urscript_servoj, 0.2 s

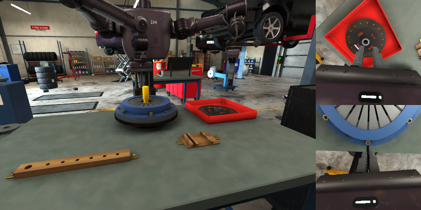R joints 106 23 -110 136 -69 3 13, 266 -64 997, -5 0 -100, 13 -99 -1, 5. L joints 122 70 -124 112 -83 9 0, 423 349 1046, 0 0 -100, 77 -63 0, 20. Torso joints 807. Base. Camera 1068 -153 1135, -93 21 -29, 22 98 -1
servoj([1.8480, 0.3971, -1.9192, 2.3694, -1.2086, 0.0512, 0.2241]) # right
rq_move(243) # right
servoj([2.1313, 1.2168, -2.1578, 1.9522, -1.4470, 0.1486, 0.0022]) # left
rq_move(209) # left
set_torso([0.807])
set_base([0.000, 0.000, 0.0000])

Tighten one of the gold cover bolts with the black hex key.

servoj([1.8490, 0.3960, -1.9173, 2.3669, -1.2100, 0.0544, 0.2224]) # right
rq_move(255) # right
servoj([2.1313, 1.2176, -2.1578, 1.9529, -1.4472, 0.1485, 0.0031]) # left
set_base([0.000, 0.000, 0.0005])
